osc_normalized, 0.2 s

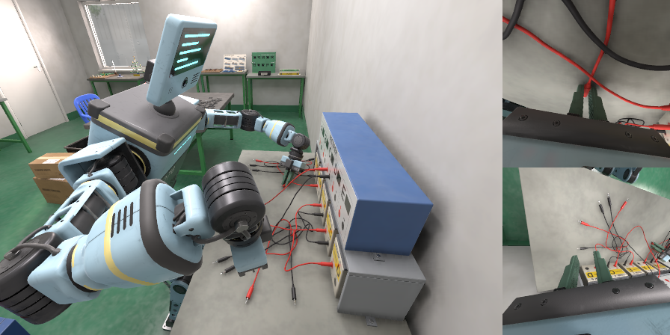R 475 -429 1066, 3 34 -94, -38 88 30, 28. L 548 198 816, -29 -43 -86, 81 -59 2, 10. Base. Camera 529 -728 1444, -13 85 -51, 99 14 -3

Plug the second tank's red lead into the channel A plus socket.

[0.000, 0.000, 0.000, 0.000, 0.000, 0.000, 0.50, -0.003, 0.005, 0.192, -0.010, 0.009, 0.124, 0.99, 0.000, 0.000, 0.000]
